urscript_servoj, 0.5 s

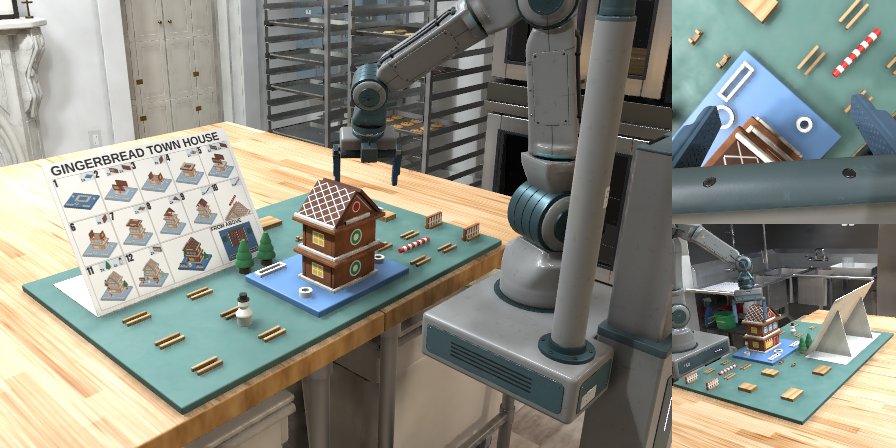R joints -67 1 -44 125 -25 49 82, 436 83 1104, 26 -25 -93, -68 -74 1, 110. Torso joints 556. Base. Camera -484 1089 1547, 66 -66 -37, -71 -71 0
servoj([-1.1772, 0.0118, -0.7727, 2.1835, -0.4419, 0.8530, 1.4241])
rq_move(1)
set_torso([0.556])
set_base([0.000, 0.000, 0.0000])

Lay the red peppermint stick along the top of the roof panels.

servoj([-0.9068, 0.0919, -0.9455, 2.2901, 0.0645, 0.6821, 0.1781])
set_base([0.000, 0.000, 0.0001])
